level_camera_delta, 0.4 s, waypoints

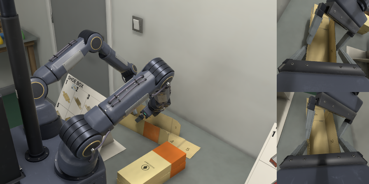R 42 851 1286, -33 74 59, 65 -27 71, 110. L 30 851 1312, 33 74 -59, -65 -27 -71, 110. Base. Camera 947, 0 49 87, 100 -1 0

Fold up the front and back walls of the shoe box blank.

R498501499500498500500 L502502501500499500500 B500500500
